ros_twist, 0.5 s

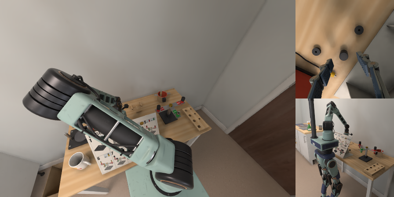R 434 142 78, 0 0 -100, -71 -71 0, 68. Base. Camera -5 104 784, 65 -27 -71, -38 -93 0

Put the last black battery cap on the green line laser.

twist: {linear: {x: 0.003, y: 0.004, z: -0.046}, angular: {x: 0.00, y: 0.00, z: 0.00}}
gripper: {position: 0.045}
cmd_vel: {linear: {x: 0.000, y: 0.000}, angular: {z: 0.000}}
